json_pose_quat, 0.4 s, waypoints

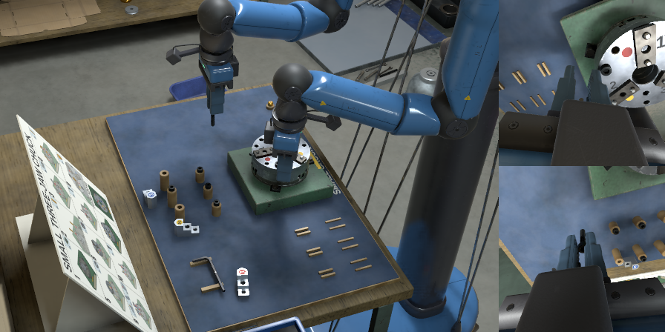R 460 -99 160, 0 0 -100, 5 100 0, 12. L 376 98 114, 0 0 -100, -50 -87 0, 20. Base. Camera 933 1250 1250, -29 -69 -66, -93 35 4
{"right": {"position": [0.460, -0.099, 0.160], "rotation": [0.001, 0.025, 1.000, 0.001], "gripper": 0.012}, "left": {"position": [0.376, 0.098, 0.114], "rotation": [0.002, 0.966, -0.258, 0.001], "gripper": 0.020}, "base": [0.000, 0.000, 0.000]}

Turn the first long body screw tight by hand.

{"right": {"position": [0.462, -0.100, 0.159], "rotation": [0.000, 0.025, 1.000, 0.002], "gripper": 0.000}, "left": {"position": [0.406, 0.084, 0.113], "rotation": [0.001, 0.966, -0.258, -0.001]}}
